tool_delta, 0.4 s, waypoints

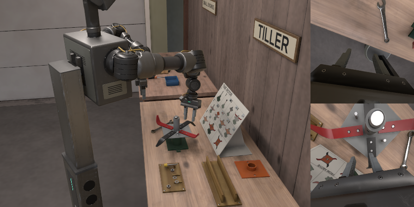R 167 836 1587, -11 98 -14, -83 -1 55, 40. L -111 787 1841, 0 100 0, 22 0 -98, 64. Base. Camera 1808, -2 42 91, 100 4 0

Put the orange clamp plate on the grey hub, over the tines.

R549402482506490440528 L500502499500501500500 B500500499
